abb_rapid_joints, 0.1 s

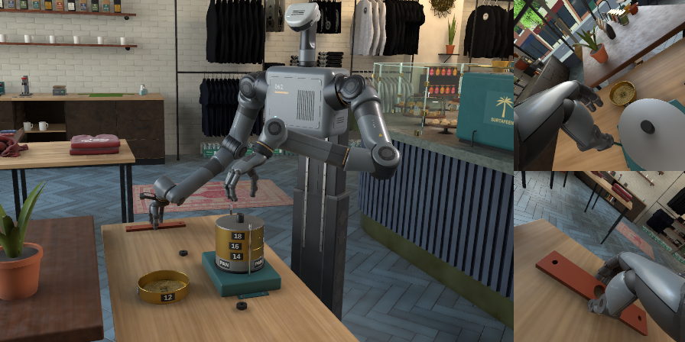R joints -11 24 0 74 -9 -81 126, 299 -565 16, 6 -4 -100, -57 -82 0, 38, tips 17 20 123, 26 74 124, 6 75 124, -15 74 121. L joints 26 41 -49 126 23 -76 42, 499 47 308, 2 1 -100, -90 44 -1, 58, tips 17 -9 123, 27 -84 125, 6 -84 125, -16 -84 121. Torso joints 846. Base. Camera 1702 960 746, -79 -56 -23, -58 81 2
T_ROB_R: MoveAbsJ [-11.5,24.0,0.4,74.4,-8.7,-80.7,126.2], vmax, fine, tool0;
T_ROB_R: g_MoveTo 37.8;
T_ROB_R: Set_thumb [16.8,20.1,123.2];
T_ROB_R: Set_index [26.0,74.3,124.2];
T_ROB_R: Set_middle [5.6,74.7,123.8];
T_ROB_R: Set_ring [-15.0,74.5,121.2];
T_ROB_L: MoveAbsJ [26.3,41.4,-48.7,126.0,22.8,-75.9,42.2], vmax, fine, tool0;
T_ROB_L: g_MoveTo 57.8;
T_ROB_L: Set_thumb [16.8,-9.4,123.2];
T_ROB_L: Set_index [26.9,-83.5,124.6];
T_ROB_L: Set_middle [5.6,-83.8,124.5];
T_ROB_L: Set_ring [-15.9,-83.8,121.2];
Set_torso [845.6];
Set_base [0.0,0.0,0.0];

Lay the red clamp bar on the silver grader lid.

T_ROB_R: MoveAbsJ [-11.8,24.0,0.7,75.2,-8.6,-81.1,125.9], vmax, fine, tool0;
T_ROB_R: g_MoveTo 23.0;
T_ROB_R: Set_thumb [20.0,55.0,111.3];
T_ROB_R: Set_index [24.0,53.3,119.2];
T_ROB_R: Set_middle [5.6,62.6,120.8];
T_ROB_R: Set_ring [-15.0,68.8,120.4];
T_ROB_L: MoveAbsJ [26.4,46.5,-42.7,123.4,32.5,-70.9,34.4], vmax, fine, tool0;
T_ROB_L: Set_thumb [16.9,-9.7,123.3];
T_ROB_L: Set_index [27.0,-83.0,124.7];
T_ROB_L: Set_middle [5.6,-83.7,124.2];
T_ROB_L: Set_ring [-16.4,-83.9,121.3];
Set_base [-0.2,0.0,0.0];
